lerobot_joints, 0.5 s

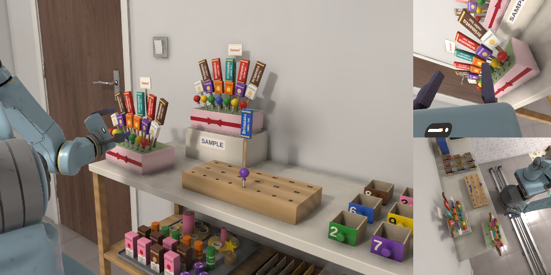R joints -79 60 -38 119 -147 78 49, 530 337 149, 99 4 12, 12 -52 -84, 72. Torso joints 506. Base. Camera -94 -470 391, 76 61 -25, 63 -78 1
{"j1.pos": -79.0, "j2.pos": 60.3, "j3.pos": -38.4, "j4.pos": 119.2, "j5.pos": -147.0, "j6.pos": 78.2, "j7.pos": 49.3, "grip.pos": 100, "t1.pos": 505.6, "forward.pos": 0.0, "left.pos": 0.0, "turn_left.pos": 0.0}

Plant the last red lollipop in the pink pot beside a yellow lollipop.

{"done": true}
